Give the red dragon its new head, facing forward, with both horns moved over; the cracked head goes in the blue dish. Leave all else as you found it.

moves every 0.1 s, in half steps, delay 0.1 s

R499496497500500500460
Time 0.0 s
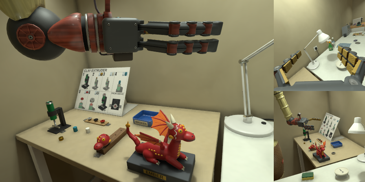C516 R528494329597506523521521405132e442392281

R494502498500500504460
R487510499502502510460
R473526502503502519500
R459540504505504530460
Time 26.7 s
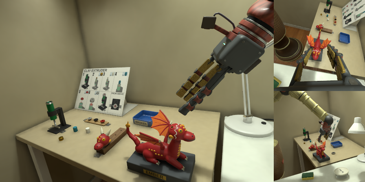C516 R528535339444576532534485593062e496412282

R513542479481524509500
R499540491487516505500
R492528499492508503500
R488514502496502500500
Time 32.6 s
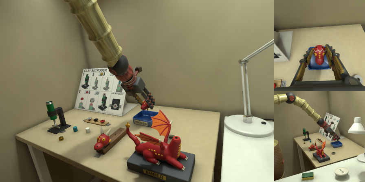C516 R504567430535580549583498444049e453438326

R499512497
R501528498
R501546498
R502548501501500498510
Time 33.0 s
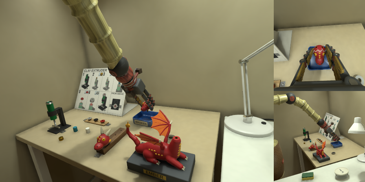C516 R504570430535580549583497444049e453441327

R499542497501500498508
R499526497
R498508495502500501500
R499502493
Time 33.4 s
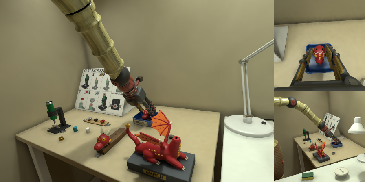C516 R504579431536580549583497444052e453449327

hold
hold
hold
R499496497
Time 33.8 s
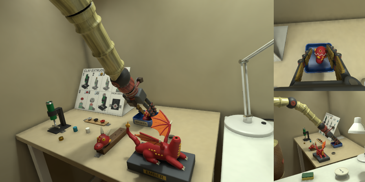C516 R504580431535580549583497444057e453450327

hold
hold
R496484494
R494470489
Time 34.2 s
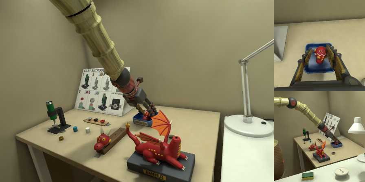C516 R504580431535580549583497444057e453450327

R491454485
R487448479500500500505
R478440469500498500500
R466438453
